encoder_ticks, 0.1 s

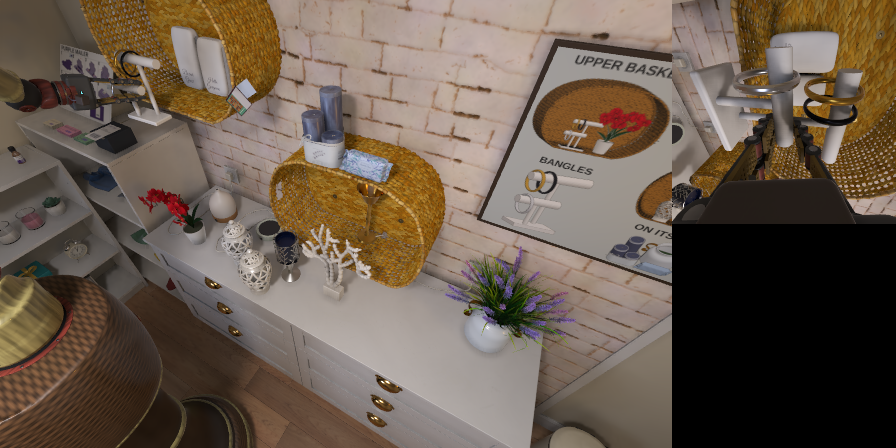R joints -46 9 34 90 79 -60 -140, 676 334 698, 94 -25 -23, 24 0 97, 27. Torso joints 537. Base. Camera 65 -723 1113, 63 33 -70, 47 -88 0
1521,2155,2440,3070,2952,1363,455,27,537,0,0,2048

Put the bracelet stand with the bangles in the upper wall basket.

1505,2194,2405,3020,2994,1349,405,17,537,0,0,2048
